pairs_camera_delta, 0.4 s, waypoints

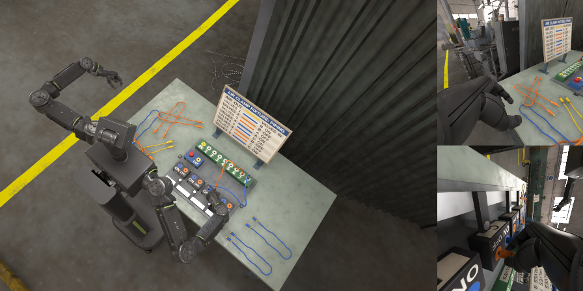R -24 279 1624, 26 -26 93, -88 -46 11, 1, tips 6 31 104, 13 51 106, 6 38 53, -9 36 47, -18 34 43. L -581 -343 1611, 26 77 58, -80 51 -32, 14, tips 13 -20 105, 13 -58 106, 6 -36 62, -8 -34 55, -18 -33 50. Base. Camera 1652, 10 -42 -90

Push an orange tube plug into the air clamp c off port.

R: position x=+1 y=+3 z=+6 rotation rx=-0.4 ry=+0.0 rz=+0.0 grip=-1 thumb thumb_x=+10 thumb_y=+29 thumb_z=-14 index index_x=+6 index_y=-30 index_z=-16 middle middle_x=+0 middle_y=+0 middle_z=+0 ring ring_x=+0 ring_y=+0 ring_z=+0 little little_x=+0 little_y=+0 little_z=+0 | L: position x=+2 y=+0 z=+0 rotation rx=+0.0 ry=-0.1 rz=+0.1 thumb thumb_x=+0 thumb_y=+0 thumb_z=+1 index index_x=+0 index_y=+0 index_z=+1 middle middle_x=+0 middle_y=+0 middle_z=+0 ring ring_x=+0 ring_y=+0 ring_z=+0 little little_x=+0 little_y=+0 little_z=+0 | base forward=+0 left=+0 turn_left=+0.0
